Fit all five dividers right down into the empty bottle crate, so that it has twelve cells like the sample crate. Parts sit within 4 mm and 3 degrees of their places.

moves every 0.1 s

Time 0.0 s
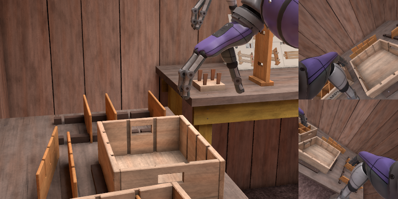C516 R547536564500600500402500481096t515488623i521606624m504606625r487607622e629520600 L532556469500600500598500519096t515512623i521394624m504394625r487393622e581529405

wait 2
Li501500500r500511501
Li502500500m501500500r500542494
Lm502500500r502564467
Li502500500r503552448
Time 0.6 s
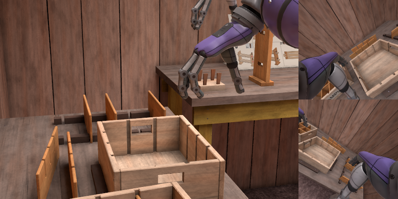C516 R547536564500600500402500481096t515488623i521606624m504606625r487607622e629520600 L532556469500600500598500519096t515512623i523395624m505394625r488435615e581529405

Lr503525455
Lr501504475
hold
Lr500500496
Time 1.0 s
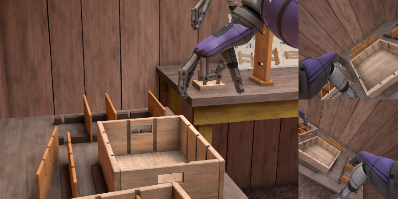C516 R547536564500600500402500481096t515488623i521606624m504606625r487607622e629520600 L532556469500600500598500519096t515512623i524395624m506394625r490460568e581529405

B504498500
B513493499
B527487499
B539481498
